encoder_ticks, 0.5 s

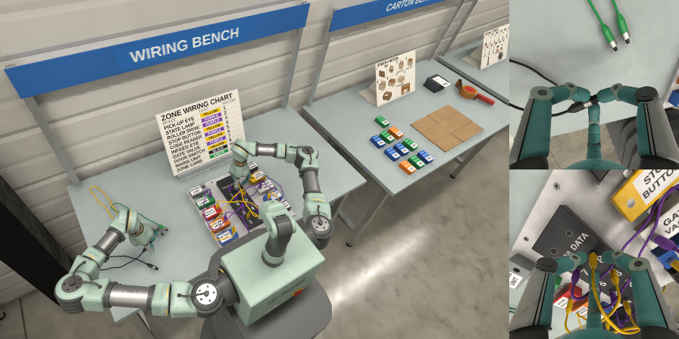R joints 86 38 -89 94 -126 109 7, 523 -198 82, -3 1 -100, -97 -24 3, 27, tips 0 -21 146, 18 11 146, -19 12 147. L joints 97 62 -106 114 -107 83 -38, 434 277 80, 0 -21 -98, 44 -88 19, 13, tips 0 13 130, 13 -7 131, -13 -7 131. Torso joints 374. Base. Camera -242 334 1332, 49 -40 -77, -54 -84 9
3024,2477,1041,3119,609,3283,2132,27,0,-21,146,18,11,146,-19,12,147,3155,2750,837,3351,829,2990,1620,13,0,13,130,13,-7,131,-13,-7,131,374,0,0,2048

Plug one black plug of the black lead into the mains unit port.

3113,2472,1055,3127,656,3351,2091,26,0,-21,146,18,10,146,-19,10,147,3116,2801,946,3335,946,2988,2251,0,0,10,129,-2,-4,121,2,-4,121,374,0,0,2048
